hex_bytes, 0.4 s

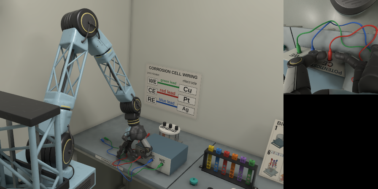R 27 746 1224, 21 96 -17, -78 27 57, 21, tips 0 -24 158, 30 121 160, 0 21 161, -30 120 160. Base. Camera 1597, 2 31 95, 100 -5 0

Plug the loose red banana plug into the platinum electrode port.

81C8027D2800800800DDB80080D7FE8008008008008008008008177F3800800800
